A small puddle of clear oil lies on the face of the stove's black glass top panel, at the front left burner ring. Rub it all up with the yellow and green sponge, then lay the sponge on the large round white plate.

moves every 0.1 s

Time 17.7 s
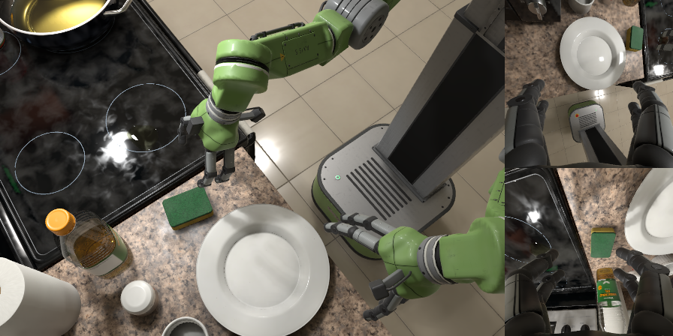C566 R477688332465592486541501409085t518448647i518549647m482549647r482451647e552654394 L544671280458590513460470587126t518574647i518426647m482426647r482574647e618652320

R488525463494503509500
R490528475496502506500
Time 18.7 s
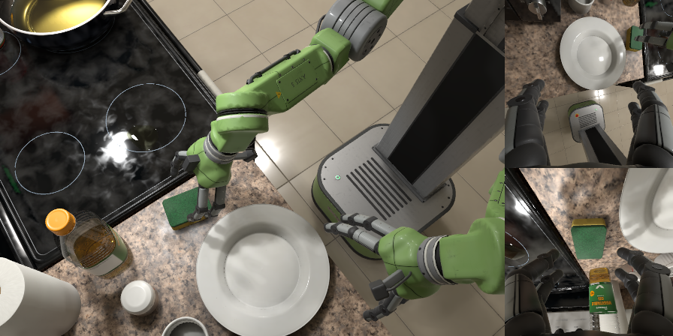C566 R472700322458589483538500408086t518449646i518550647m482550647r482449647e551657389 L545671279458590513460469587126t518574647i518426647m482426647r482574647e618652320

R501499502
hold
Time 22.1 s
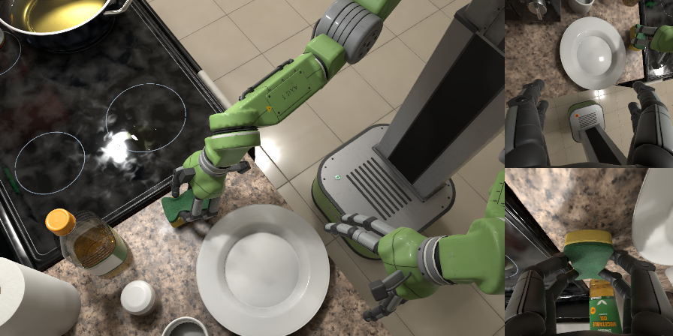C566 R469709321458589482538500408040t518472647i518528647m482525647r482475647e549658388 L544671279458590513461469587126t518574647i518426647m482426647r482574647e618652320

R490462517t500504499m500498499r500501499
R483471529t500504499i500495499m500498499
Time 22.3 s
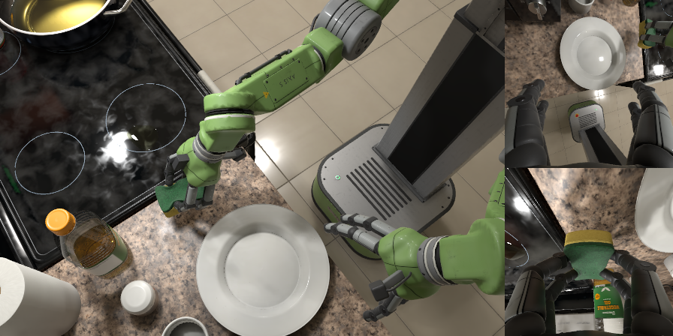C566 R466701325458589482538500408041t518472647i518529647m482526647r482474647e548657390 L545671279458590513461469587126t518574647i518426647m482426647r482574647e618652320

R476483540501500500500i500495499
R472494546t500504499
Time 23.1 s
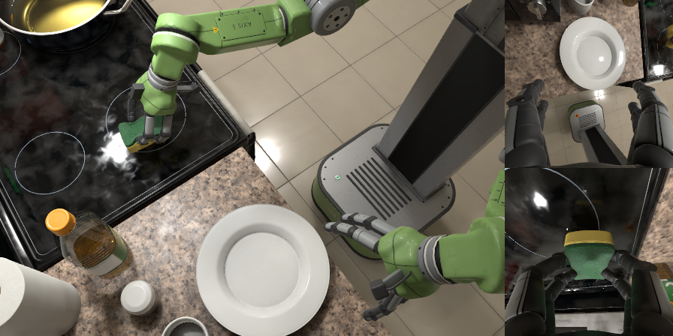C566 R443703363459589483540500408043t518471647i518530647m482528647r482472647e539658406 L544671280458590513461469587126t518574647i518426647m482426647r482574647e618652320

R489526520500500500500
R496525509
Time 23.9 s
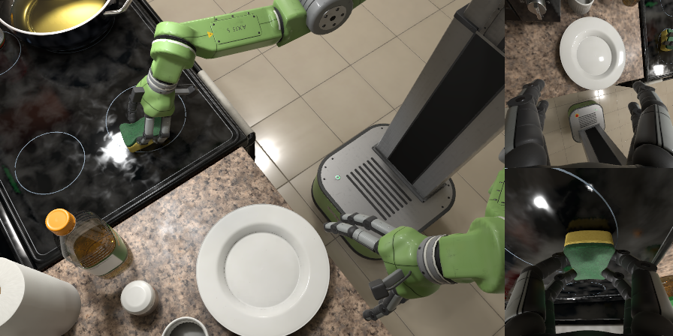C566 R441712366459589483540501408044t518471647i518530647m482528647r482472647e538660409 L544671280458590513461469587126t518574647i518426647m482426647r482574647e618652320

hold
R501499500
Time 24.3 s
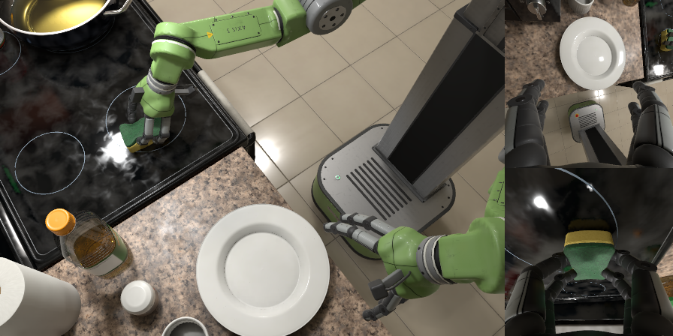C566 R441713366459589483540501408044t518471647i518530647m482528647r482472647e538660408 L544671280458590513460469587126t518574647i518426647m482426647r482574647e618652320

hold
hold
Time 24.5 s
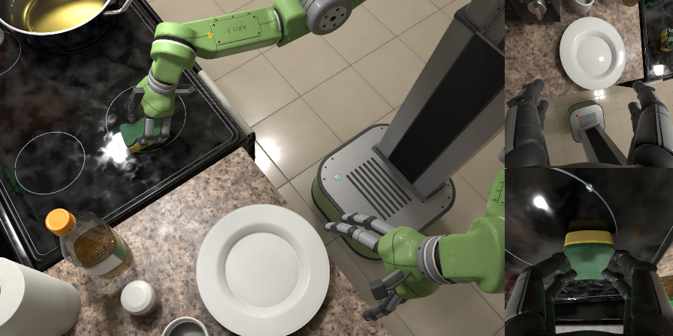C566 R442713366459589483540501408044t518471647i518530647m482528647r482472647e538660408 L544671280458590513460469587126t518574647i518426647m482426647r482574647e618652320

R501499500
R500499499
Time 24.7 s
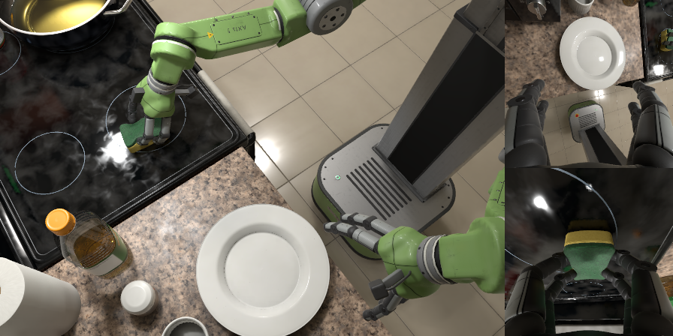C566 R442713366459589483540501408044t518471647i518530647m482528647r482472647e538660408 L544671280458590513460469587126t518574647i518426647m482426647r482574647e618652320

R498500497
R499500495
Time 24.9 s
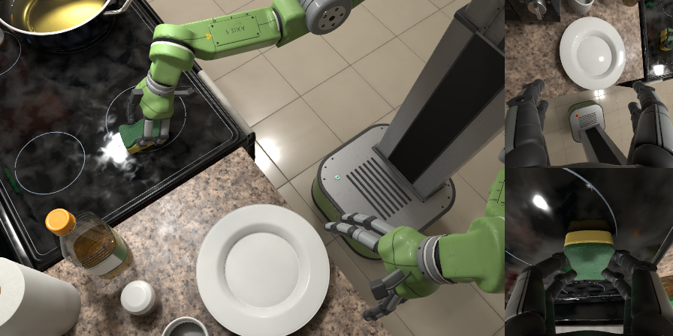C566 R441713365459589483540501408044t518471647i518530647m482528647r482472647e538660408 L544671280458590513460469587126t518574647i518426647m482426647r482574647e618652320

R502499494
R507500496
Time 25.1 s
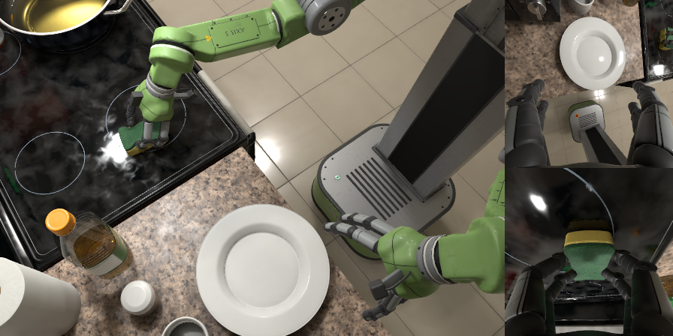C566 R441713364459589483540501408044t518471647i518531647m482528647r482472647e537659407 L544671280458590513460469587126t518574647i518426647m482426647r482574647e618652320

R511500499
R511500507
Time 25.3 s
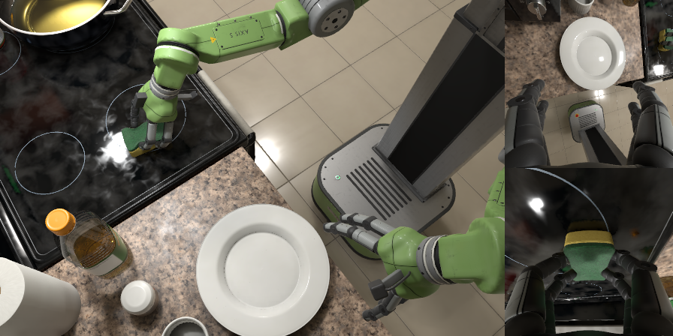C566 R444713364458589483540501408044t518471647i518531647m482528647r482472647e539661407 L544671280458590513460469587126t518574647i518426647m482426647r482574647e618652320

R507500516
R499500522
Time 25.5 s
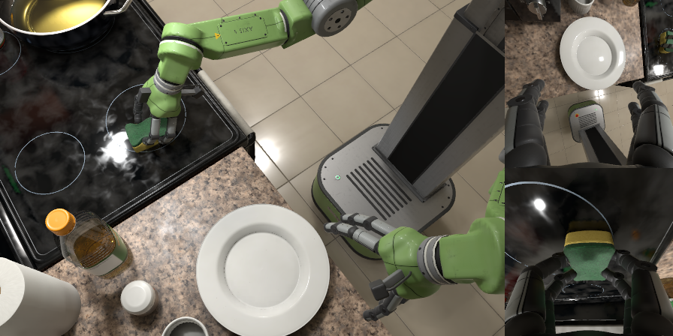C566 R445713367458589483540501408044t518471647i518531647m482528647r482472647e541663409 L545671280458590513461469587126t518574647i518426647m482426647r482574647e618652320

R489500524
R481501518
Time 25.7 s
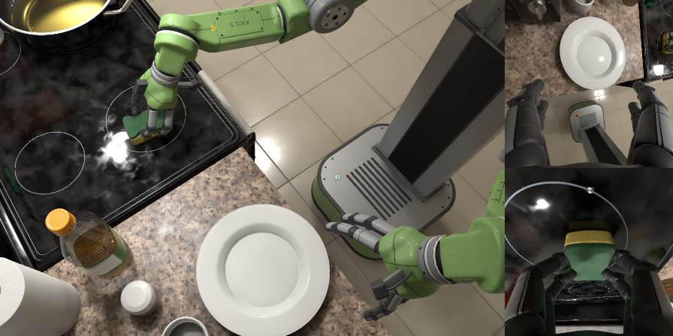C566 R441713372458589482540501408044t518471647i518531647m482528647r482472647e540663411 L545671280458590513461469587126t518574647i518426647m482426647r482574647e618652320

R478501505
R482501491
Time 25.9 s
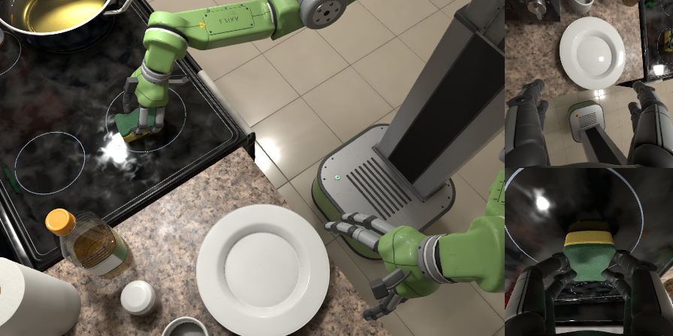C566 R436714373459589482540500408044t518471647i518531647m482528647r482472647e536660411 L544671280458590513460469587126t518574647i518426647m482426647r482574647e618652320

R490500478
R501500471
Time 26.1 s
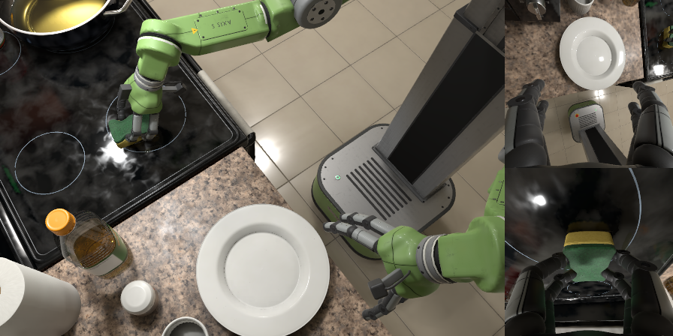C566 R435714367459589483540500408044t518471647i518531647m482528647r482472647e533656408 L544671280458590513460470587126t518574647i518426647m482426647r482574647e618652320

R511500470
R520500475
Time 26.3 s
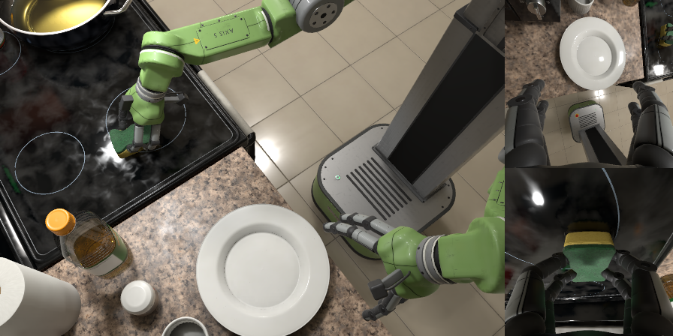C566 R437714361459589483540501408044t518471647i518531647m482528647r482472647e533655405 L544671280458590513460469587126t518574647i518426647m482426647r482574647e618652320

R525500484
R525500497
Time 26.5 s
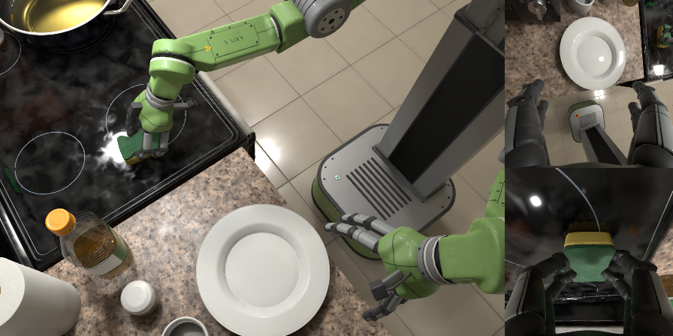C566 R442714358458589483540501408044t518471647i518531647m482528647r482472647e536658404 L544671279458590513460469587126t518574647i518426647m482426647r482574647e618652320

R521501510
R513501522
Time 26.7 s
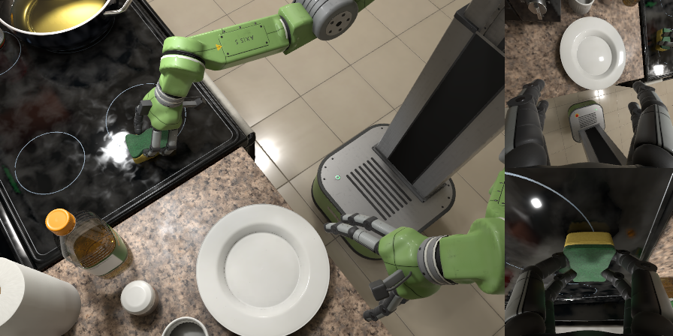C566 R446714360458589482540501408044t518471647i518531647m482528647r482472647e541661406 L545671279458590513460469587126t518574647i518426647m482426647r482574647e618652320

R503501531
R492502532
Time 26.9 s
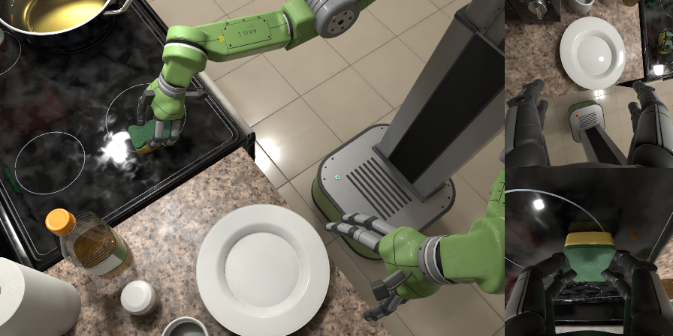C566 R446714367458589482540500408044t518471647i518531647m482528647r482472647e542664409 L545671280458590513461469587126t518574647i518426647m482426647r482574647e618652320

R483502529
R478501519
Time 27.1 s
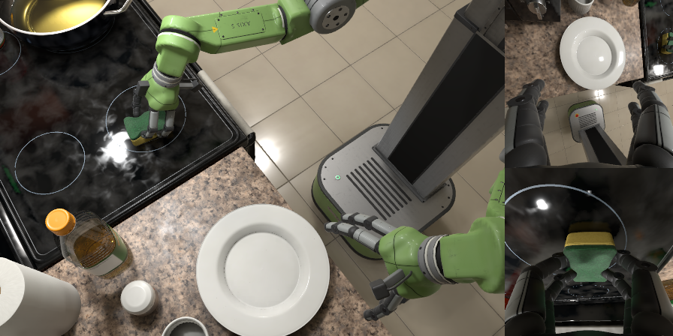C566 R442714372459589482540500408044t518471647i518531647m482528647r482472647e541663411 L545671280458590513461469587126t518574647i518426647m482426647r482574647e618652320

R477501507
R480501493500500500500
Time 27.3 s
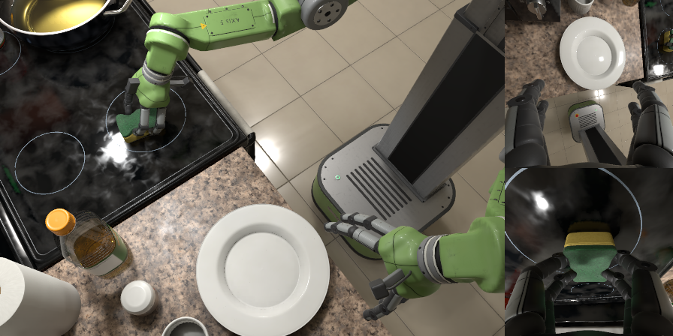C566 R437714372459589482540500408044t518471647i518531647m482528647r482472647e536660411 L544671280458590513461469587126t518574647i518426647m482426647r482574647e618652320

R488500480
R499500473
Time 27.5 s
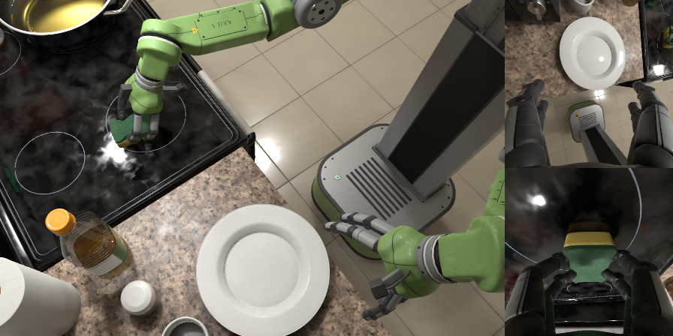C566 R435714367459589482540500408044t518471647i518531647m482528647r482472647e533656409 L544671280458590513461470587126t518574647i518426647m482426647r482574647e618652320

R510500470
R519500473
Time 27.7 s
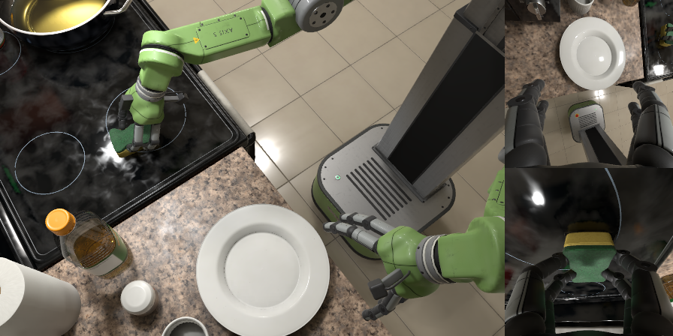C566 R437714361459589482540500408044t518471647i518531647m482528647r482472647e533655406 L544671280458590513460470587126t518574647i518426647m482426647r482574647e618652320

R525501482
R526501496
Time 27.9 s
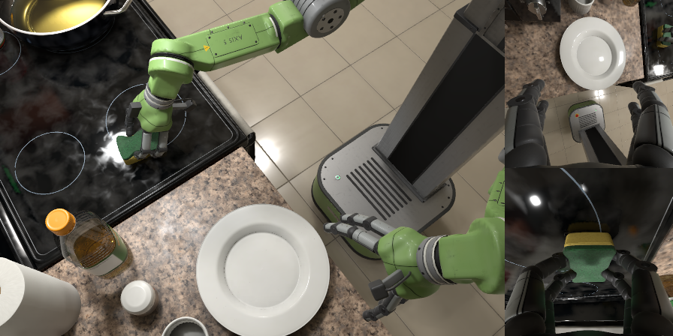C566 R442714358458589482540500408044t518471647i518531647m482528647r482472647e536658404 L544671279458590513460469587126t518574647i518426647m482426647r482574647e618652320

R523501509
R514501521
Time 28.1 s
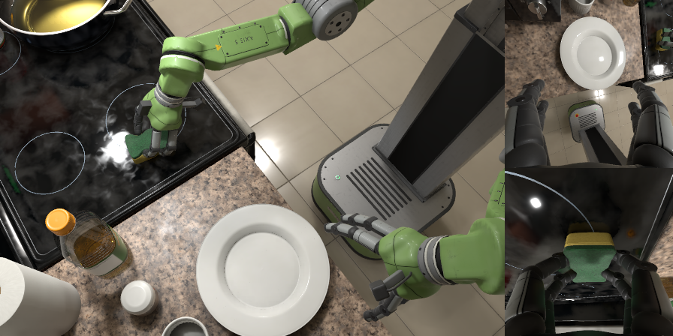C566 R446714360458589482540500408044t518471647i518531647m482528647r482472647e540662406 L545671279458590513460469587126t518574647i518426647m482426647r482574647e618652320

R504501530
R493502532
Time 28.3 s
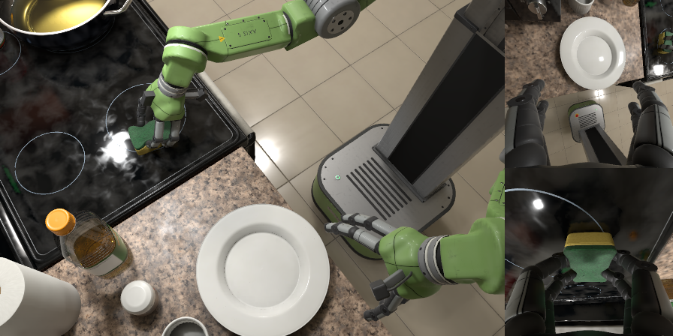C566 R446714366458589482540500408044t518471647i518531647m482528647r482472647e542664409 L545671280458590513461469587126t518574647i518426647m482426647r482574647e618652320

R484501529
R478501520
